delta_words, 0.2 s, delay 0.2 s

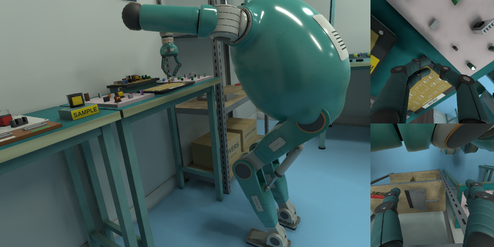R 369 -87 1343, 0 100 1, -62 1 -79, 126, tips 0 -75 146, 12 74 147, -12 74 147. L -80 91 1196, 0 100 0, 100 0 8, 4, tips 0 11 144, 12 -11 145, -12 -11 146. Base. Camera 949, -4 29 96, 99 12 0

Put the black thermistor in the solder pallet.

R right 0 L right 44 down 3 away 42 ccw 17 open 10t500505502i500496502m500496501 B500500500
